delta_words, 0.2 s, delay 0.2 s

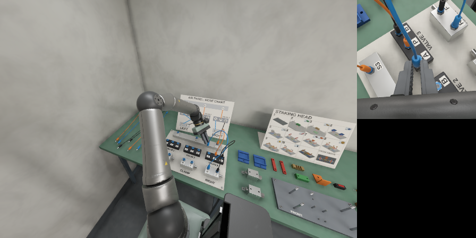R 184 604 512, 40 77 -51, -79 0 -61, 10. Base. Head -67 39. Camera 730, 0 63 78, 100 0 0

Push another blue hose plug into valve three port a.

R right 13 down 30 near 19 tipnear 5 tipright 4 close 10
